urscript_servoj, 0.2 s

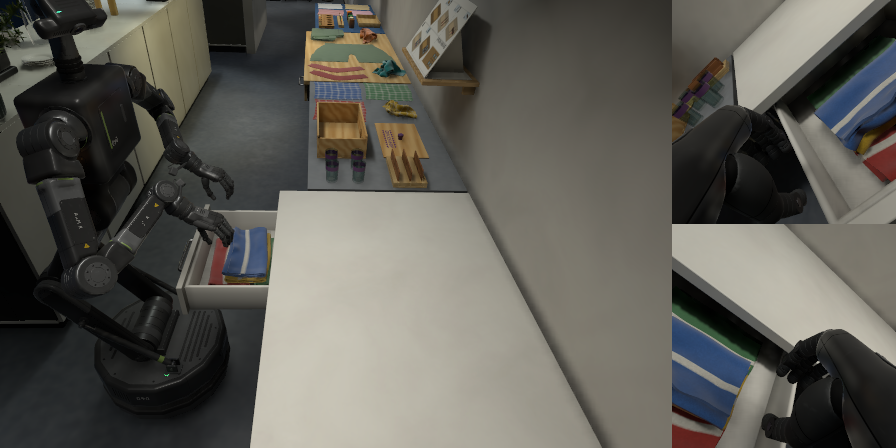R joints 20 39 -64 132 -8 -87 69, 337 -111 867, 16 0 -99, 99 2 16, 42, tips 15 18 124, 21 75 125, 4 76 125, -12 76 122, -27 78 109. L joints -5 58 -53 134 -23 -60 76, 279 198 822, 22 -2 -98, -97 11 -22, 42, tips 15 -18 124, 21 -75 125, 4 -75 125, -12 -75 121, -28 -78 110. Torso joints 361. Base. Camera 651 -1142 1731, 4 79 -61, 100 -2 4
servoj([0.3570, 0.6740, -1.1157, 2.3066, -0.1390, -1.5143, 1.2060]) # right
rq_move(143) # right
set_thumb([0.015, 0.018, 0.124]) # right
set_index([0.021, 0.075, 0.125]) # right
set_middle([0.004, 0.076, 0.125]) # right
set_ring([-0.012, 0.076, 0.122]) # right
set_little([-0.027, 0.078, 0.109]) # right
servoj([-0.0921, 1.0166, -0.9303, 2.3448, -0.4007, -1.0556, 1.3298]) # left
rq_move(144) # left
set_thumb([0.015, -0.018, 0.124]) # left
set_index([0.021, -0.075, 0.125]) # left
set_middle([0.004, -0.075, 0.125]) # left
set_ring([-0.012, -0.075, 0.121]) # left
set_little([-0.028, -0.078, 0.110]) # left
set_torso([0.361])
set_base([0.000, 0.000, 0.0000])

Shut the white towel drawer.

servoj([0.3684, 0.7021, -1.0917, 2.3440, -0.1141, -1.5285, 1.1920]) # right
servoj([-0.1745, 1.1171, -0.9032, 2.3509, -0.4895, -0.9639, 1.4334]) # left
rq_move(145) # left
set_thumb([0.015, -0.019, 0.124]) # left
set_index([0.021, -0.076, 0.125]) # left
set_middle([0.004, -0.076, 0.126]) # left
